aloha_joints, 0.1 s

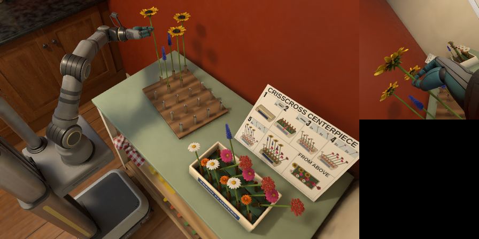R joints -16 34 26 79 72 -91 12, 616 124 349, 98 -19 -3, -18 -97 13, 0, tips 12 32 104, 14 47 105, 6 37 58. Torso joints 541. Base. Camera 44 -695 1017, 39 43 -81, 74 -68 -1
[-0.277, 0.594, 0.447, 1.376, 1.262, -1.591, 0.216, 0.00, 0.012, 0.032, 0.104, 0.014, 0.047, 0.105, 0.006, 0.037, 0.058, 0.541, 0.000, 0.000, 0.000]

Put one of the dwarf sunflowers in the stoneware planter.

[-0.237, 0.459, 0.453, 1.520, 1.301, -1.612, 0.234, 0.00, 0.013, 0.036, 0.103, 0.015, 0.042, 0.104, 0.005, 0.037, 0.058, 0.541, 0.000, 0.000, 0.000]
